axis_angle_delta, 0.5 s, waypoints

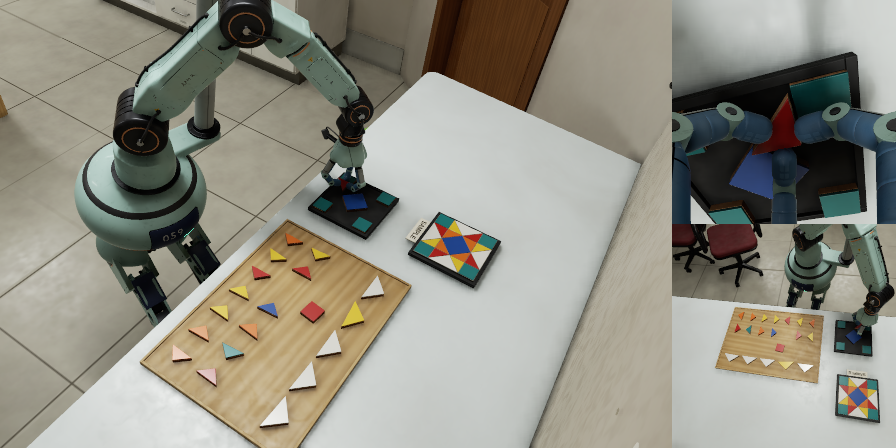R 261 387 31, 0 -1 -100, 53 84 -1, 18, tips 0 -18 132, 15 8 132, -15 9 132. Base. Camera 987 -476 1036, -45 53 -72, 70 71 8

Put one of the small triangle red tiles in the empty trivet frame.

position: 0.0 0.0 -0.9; rotation: -0.03 0.03 -1.00 0.5; gripper: 0.4; thumb: 0.0 0.6 -0.3; index: -0.6 -0.5 -0.5; middle: 0.6 -0.7 -0.5
base: 0.0 0.0 0.0
